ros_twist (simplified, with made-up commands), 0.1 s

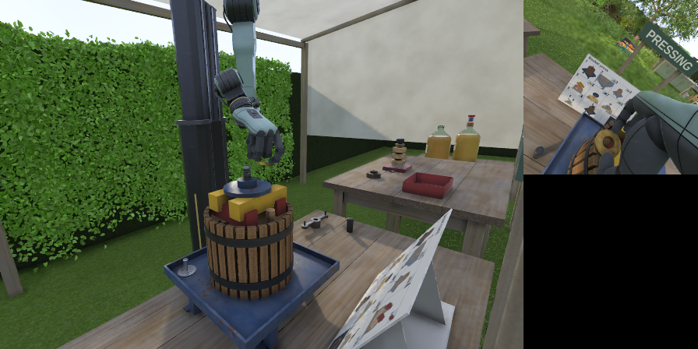R 231 -327 358, 0 0 -100, 84 -54 0, 22, tips 23 28 129, 23 85 130, 8 54 76, -13 52 67. Base. Camera 412 -1020 519, -25 93 -26, 97 25 -3

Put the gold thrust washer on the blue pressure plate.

twist: {linear: {x: -0.022, y: -0.181, z: 0.135}, angular: {x: 0.00, y: -0.01, z: -0.54}}
gripper: {position: 0.007}
thumb: {thumb_x: 0.000, thumb_y: 0.000, thumb_z: 0.000}
index: {index_x: 0.000, index_y: 0.000, index_z: 0.000}
middle: {middle_x: 0.000, middle_y: 0.000, middle_z: 0.000}
ring: {ring_x: 0.000, ring_y: 0.000, ring_z: 0.000}
cmd_vel: {linear: {x: 0.000, y: 0.000}, angular: {z: 0.00}}
